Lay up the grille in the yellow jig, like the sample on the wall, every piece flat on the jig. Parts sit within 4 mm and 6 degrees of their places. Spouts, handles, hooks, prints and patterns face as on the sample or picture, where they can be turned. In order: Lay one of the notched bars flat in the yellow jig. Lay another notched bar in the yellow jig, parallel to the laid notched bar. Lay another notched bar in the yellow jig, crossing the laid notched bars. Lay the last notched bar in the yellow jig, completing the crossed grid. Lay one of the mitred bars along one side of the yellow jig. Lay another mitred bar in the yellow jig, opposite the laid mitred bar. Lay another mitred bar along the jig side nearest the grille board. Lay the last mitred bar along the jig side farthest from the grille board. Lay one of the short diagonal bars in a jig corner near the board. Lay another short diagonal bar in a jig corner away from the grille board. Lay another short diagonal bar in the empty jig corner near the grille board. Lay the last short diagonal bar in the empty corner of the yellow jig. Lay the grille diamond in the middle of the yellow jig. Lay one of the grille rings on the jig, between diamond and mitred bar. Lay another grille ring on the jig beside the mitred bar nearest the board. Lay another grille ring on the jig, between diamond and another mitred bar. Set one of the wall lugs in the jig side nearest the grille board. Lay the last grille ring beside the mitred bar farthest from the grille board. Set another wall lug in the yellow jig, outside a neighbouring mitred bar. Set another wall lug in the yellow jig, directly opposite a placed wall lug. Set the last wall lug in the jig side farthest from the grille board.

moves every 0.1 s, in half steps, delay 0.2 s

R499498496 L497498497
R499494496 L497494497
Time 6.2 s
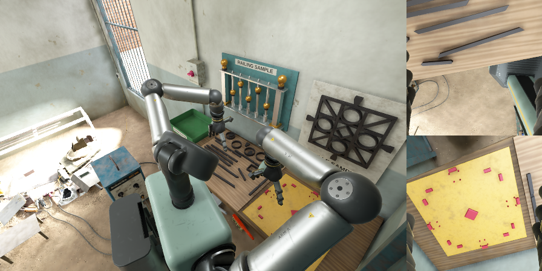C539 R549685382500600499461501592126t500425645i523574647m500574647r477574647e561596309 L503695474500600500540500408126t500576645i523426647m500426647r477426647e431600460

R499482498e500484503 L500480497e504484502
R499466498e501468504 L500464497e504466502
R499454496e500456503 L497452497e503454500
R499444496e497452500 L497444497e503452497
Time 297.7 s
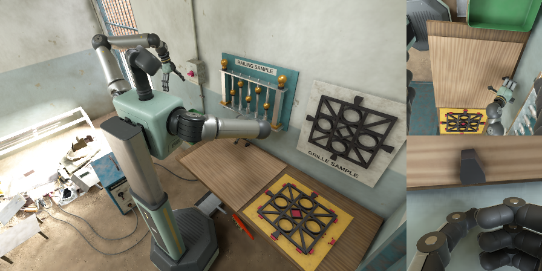C539 R559752538548579538436502577000t500500645i523511608m500511608r477511608e552657446 L438645569518598494574491567126t500576645i523426647m500426647r477426647e351567549

hold
hold
R500500500
R502502501
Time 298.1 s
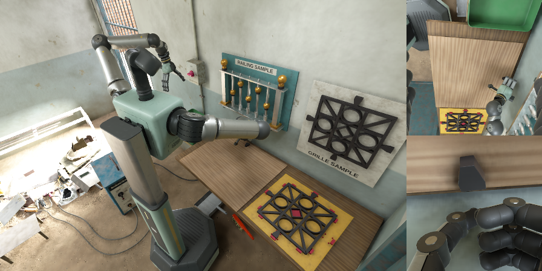C539 R559754538548579538436502577000t500500645i523511608m500511608r477511608e551658446 L438645569518598494574491567126t500576645i523426647m500426647r477426647e351567549

R503506502502498501500
R504508500
R504508500
R501510498
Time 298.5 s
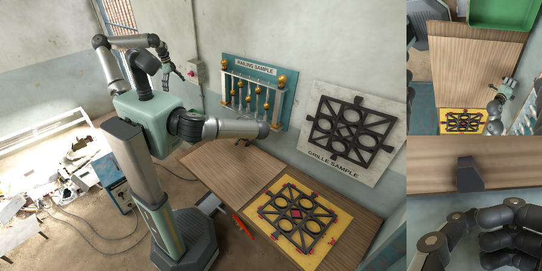C539 R560755539547579539435501576000t500500645i523511608m500511608r477511608e551658446 L438645569518598494574491567126t500576645i523426647m500426647r477426647e351567549

R499510497
R498508499
R500508500
R501510498
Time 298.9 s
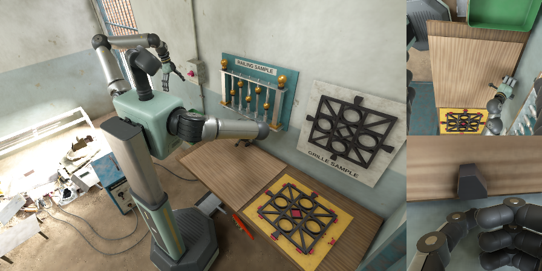C539 R560757539547579539435501576000t500500645i523511608m500511608r477511608e551659446 L438645569518598494574491567126t500576645i523426647m500426647r477426647e351567549

R499510497
R498510499
R498508499
hold
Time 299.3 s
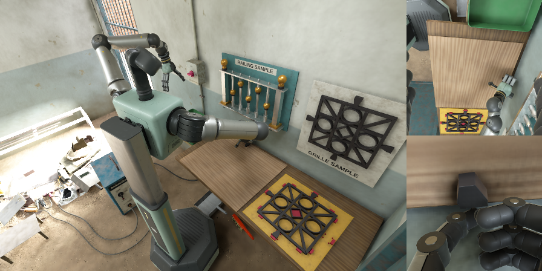C539 R560760539547579539435501576000t500500645i523511608m500511608r477511608e550660447 L438645569518598494574491567126t500576645i523426647m500426647r477426647e351567549

hold
R499498497
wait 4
R501498498
hold
hold
R499498497
hold
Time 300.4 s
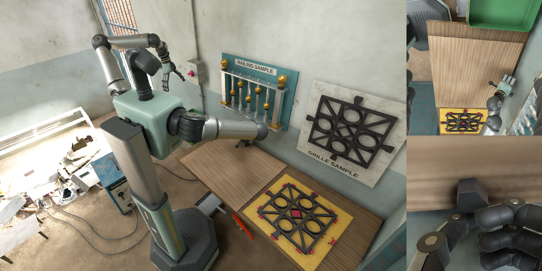C539 R561761539547579539435501576000t500500645i523511608m500511608r477511608e550661447 L438645569518598494574491567126t500576645i523426647m500426647r477426647e351567549

R496498495
R491498492
R485500486
R479500480
R474500474e501498494
R469500471
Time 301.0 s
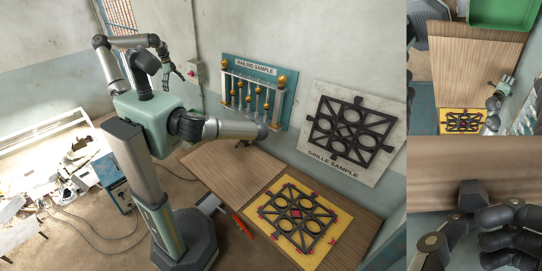C539 R559761537547579539435501576000t500500645i523511608m500511608r477511608e550661446 L438645569518598494574491567126t500576645i523426647m500426647r477426647e351567549

R464500471
R463500468
R465500469
R467500470t500500499
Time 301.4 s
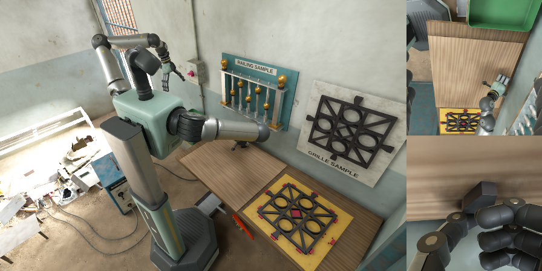C539 R553761532547579539435501576000t500500645i523511608m500511608r477511608e551661443 L438645569518598494574491567126t500576645i523426647m500426647r477426647e351567549

R469500474
R476500478
R483500485
R487498490t500500501
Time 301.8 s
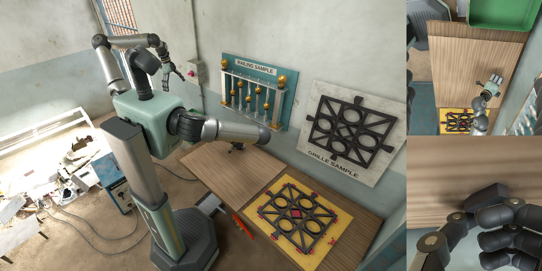C539 R546761526547579539435501576000t500500644i523511608m500511608r477511608e551662440 L438645569518598494574491567126t500576645i523426647m500426647r477426647e351567549

R494496494
R501492498e501496506
R502480501e504490505
R500470500
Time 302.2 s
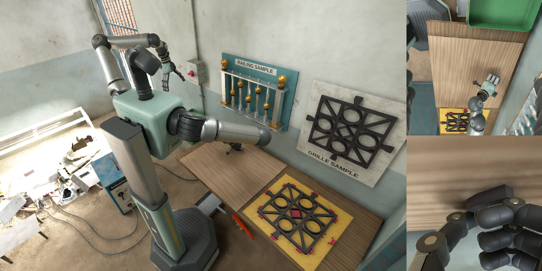C539 R543761524547579539435501576000t500500645i523511608m500511608r477511608e551663438 L438645569518598494574491567126t500576645i523426647m500426647r477426647e352567549

R499462497
R498460496
R498472496
hold
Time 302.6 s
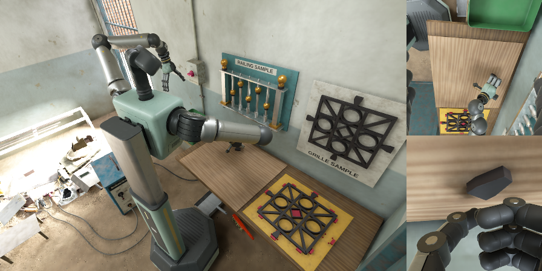C539 R543755524547579539435501576000t500500645i523511608m500511608r477511608e553661438 L438645569518598494574491567126t500576645i523426647m500426647r477426647e352567549

hold
hold
hold
Ri500500501
Rt500491503i500505512m500503509r500505511
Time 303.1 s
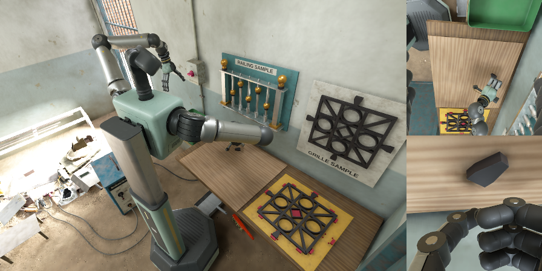C539 R543752524547579539435501576000t500500645i523511608m500511608r477511608e553660437 L438645569518598494574491567126t500576645i523426647m500426647r477426647e352567549

Rt500467508i500530532m500517529r500529532
Rt500447506i500562534m500544538r500563534
Rt500437499i500580512m500553529r500575516
Rt500452495i500565492m500547511r500560496
Rt500466492r500532488
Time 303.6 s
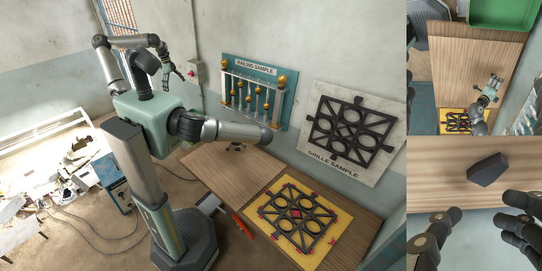C539 R543752524547579539435501576051t500468653i523550645m500537643r477550645e553660437 L438645569518598494574491567126t500576645i523426647m500426647r477426647e352567549

Ri500513491m500511498r500514491
Ri500505496r500510492
Rt500497498m500500499r500507494
R498494499499504502500t500503499m500496500
